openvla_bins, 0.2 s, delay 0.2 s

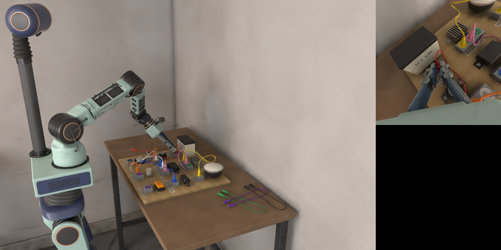R -82 129 1985, 68 71 19, -11 35 -93, 10. Base. Camera 873, -1 -94 -35

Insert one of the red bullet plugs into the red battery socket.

128 126 127 128 128 128 0 128 128 128
